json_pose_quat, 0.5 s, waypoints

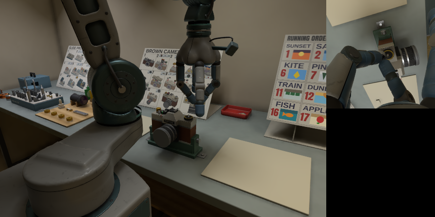R 405 -62 174, 1 0 -100, -52 86 -1, 0, tips 0 -10 157, 98 0 156, 0 9 157, -97 0 156. Base. Camera -90 -313 350, 75 56 -35, 59 -81 -3
{"arm": {"position": [0.405, -0.062, 0.174], "rotation": [0.004, -0.268, 0.963, -0.003], "gripper": 0.000, "thumb": [0.000, -0.010, 0.157], "index": [0.098, 0.000, 0.156], "middle": [0.000, 0.009, 0.157], "ring": [-0.097, 0.000, 0.156]}, "base": [0.000, 0.000, 0.000]}

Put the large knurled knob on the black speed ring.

{"arm": {"position": [0.394, -0.043, 0.157], "rotation": [-0.002, -0.386, 0.923, 0.000], "thumb": [0.000, 0.003, 0.149], "middle": [0.000, -0.012, 0.144]}}
